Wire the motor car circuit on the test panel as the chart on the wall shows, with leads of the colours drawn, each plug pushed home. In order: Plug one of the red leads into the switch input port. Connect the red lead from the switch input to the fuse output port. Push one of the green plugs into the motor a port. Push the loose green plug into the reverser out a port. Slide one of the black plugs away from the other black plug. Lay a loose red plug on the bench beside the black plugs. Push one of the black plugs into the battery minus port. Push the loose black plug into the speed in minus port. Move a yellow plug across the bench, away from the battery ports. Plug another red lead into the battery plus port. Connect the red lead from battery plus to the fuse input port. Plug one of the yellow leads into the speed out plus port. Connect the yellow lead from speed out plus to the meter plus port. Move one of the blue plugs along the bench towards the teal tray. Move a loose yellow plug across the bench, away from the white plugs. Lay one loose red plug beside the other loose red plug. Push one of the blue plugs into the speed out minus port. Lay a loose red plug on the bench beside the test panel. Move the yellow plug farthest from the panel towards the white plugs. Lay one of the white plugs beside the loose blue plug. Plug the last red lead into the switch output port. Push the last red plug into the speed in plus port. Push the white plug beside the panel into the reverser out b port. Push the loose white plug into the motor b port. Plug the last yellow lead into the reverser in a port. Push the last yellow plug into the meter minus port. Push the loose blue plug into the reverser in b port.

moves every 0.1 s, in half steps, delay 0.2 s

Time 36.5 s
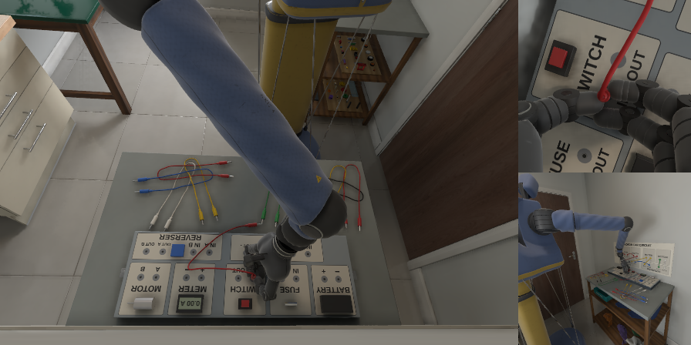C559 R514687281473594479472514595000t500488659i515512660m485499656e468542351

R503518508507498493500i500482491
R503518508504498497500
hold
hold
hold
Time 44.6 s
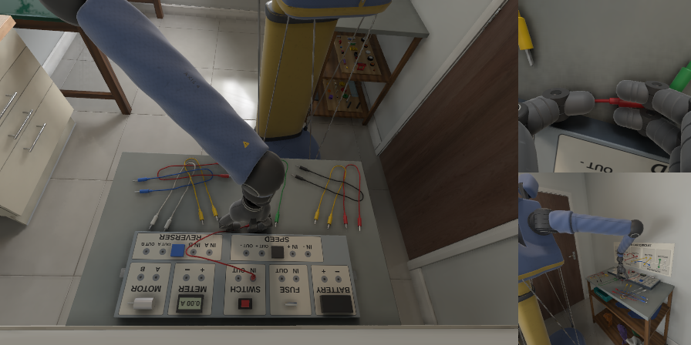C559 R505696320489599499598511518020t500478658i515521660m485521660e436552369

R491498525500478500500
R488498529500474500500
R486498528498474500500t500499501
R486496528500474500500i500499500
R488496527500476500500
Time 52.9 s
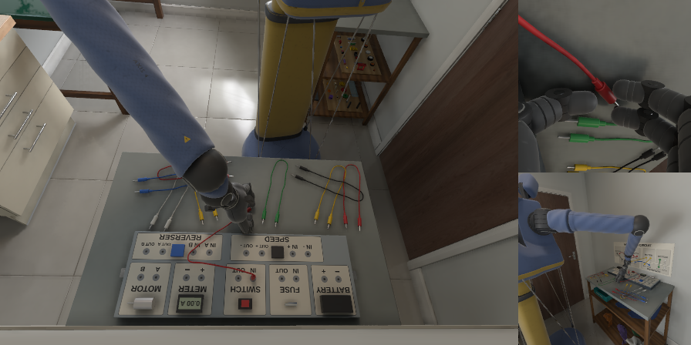C559 R510695333533592519487484598013t500482659i515516660m485517660e421549381

Rt500504500i500495500m500495500
Rt500499500i500499500m500495500
Rt500499499m500495500
Rt500503498i500497498m500499499
Rt500508496i500494497m500497497
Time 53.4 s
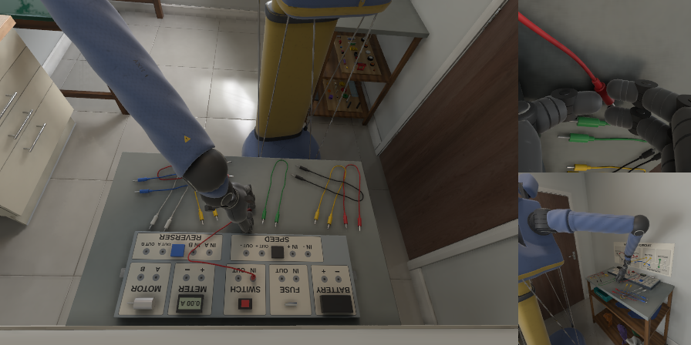C559 R510695333533592519487484598003t500486659i515511661m485511660e421549381

Rt500510495i500491496m500495496
Rt500508496i500492496m500497498
Rt500504498i500494498m500501501
Rt500503498
R500494502
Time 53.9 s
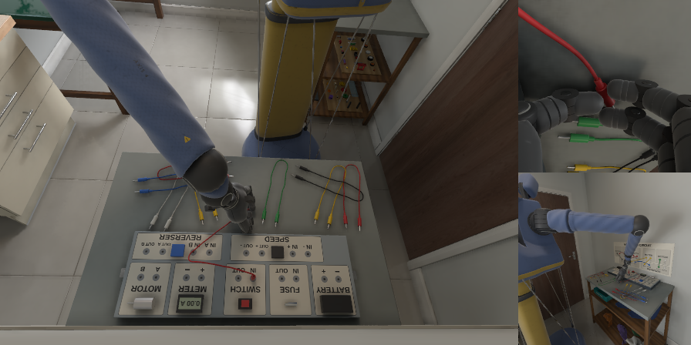C559 R510695333533592519487484598000t500487658i515511660m485505657e421549381

R500486502t500504497i500493497
R500476500t500505496i500493496m500499499
R498468498t500506496
R496460498t500507496i500491496m500498499
R498456500t500505498i500493497m500500501
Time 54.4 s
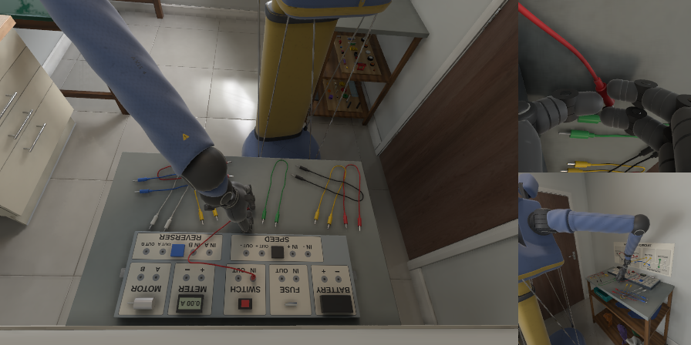C559 R510693333533592519487484598000t500487659i515511661m485506658e421548382

R500466502t500504498
hold
R502494500
Rt500506497i500492496
Rt500507496i500491495m500499499
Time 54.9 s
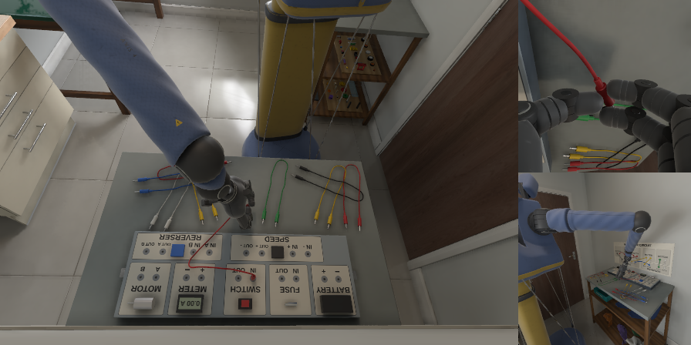C559 R509685332533592519487484598000t500487659i515511661m485505658e418544384

R510484515498498500500
R524464535496496499500
R536446553486488498500t500505497i500493496m500501501
R542438562474478497500t500504497e463474538
R547432557468472498500t500505497
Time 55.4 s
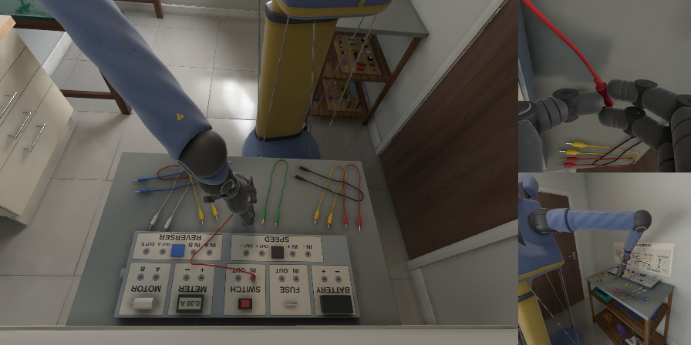C559 R511682335533593519485486598000t500487659i515511661m485505657e416543385

R553428541464468499500t500506496i500492495m500499499
R552436505462466501500t500507496i500491495
R549448466459464503500t500508495i500490495m500498499
R538464438459466505500t500509494i500489494m500498499e512486485
R530474427459466509500m500498499
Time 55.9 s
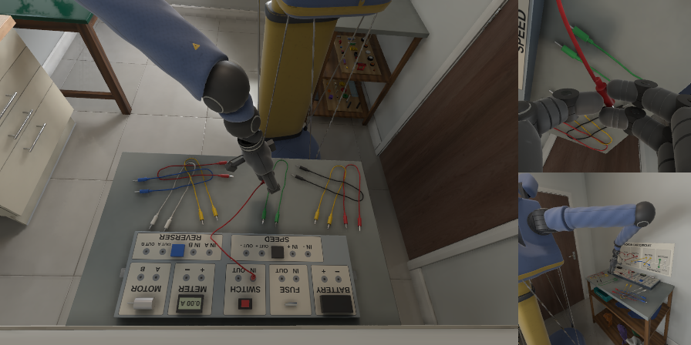C559 R524664345531595497459516590000t500487659i515511661m485505657e409536393

R518482422458466511500
R510486421458466513500t500510494i500488493m500498499
R504490422458466517500e507502489
R500492419457466519500e507500489
R495496417459470521500
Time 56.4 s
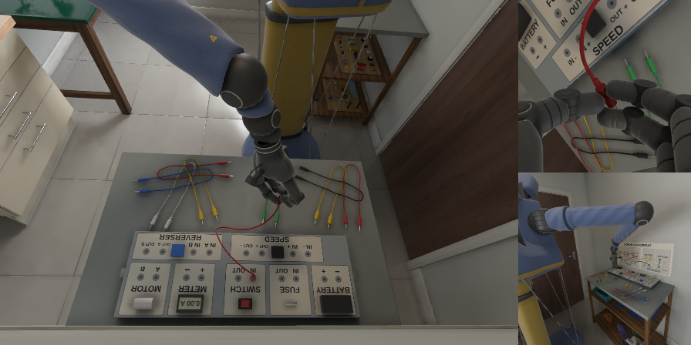C559 R530658325529591471431541560000t500489658i515510661m485503656e413534388

R489500416459470523500
R487502414460472525500
R483504411462474527500e516514486
R484510407462476527500e523514481
R484518407466478526500
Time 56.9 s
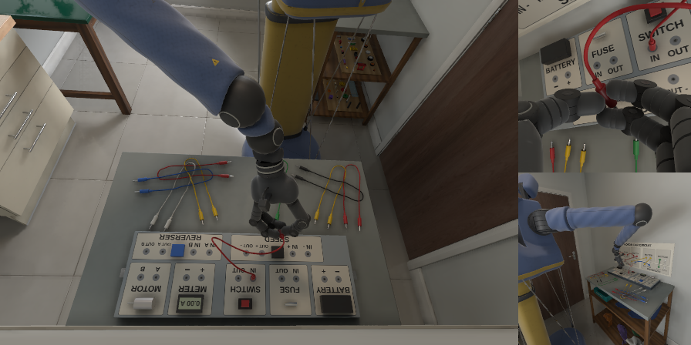C559 R529657303524582448412540523000t500489658i515510660m485503656e417536384

R490534422475486519500
R497552445487494508500
R502558468
R502556488
R500536502498500500500
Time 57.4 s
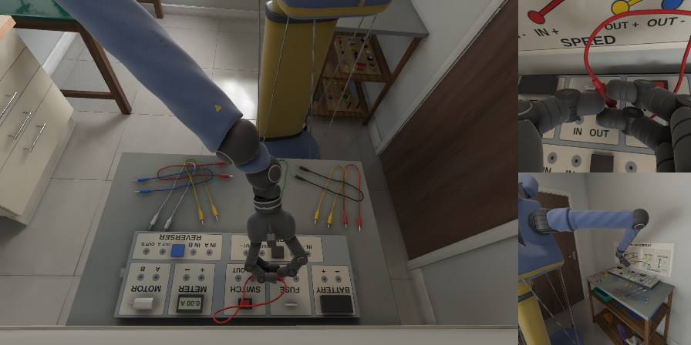C559 R526665277519570431403522496000t500489658i515510660m485503656e425541377

R498514504t500508495
Rt500505497i500491496m500501501
Rt500503498i500492497m500502502
Rt500504498i500494498
R513502506498498502500t500505497i500493497m500501501
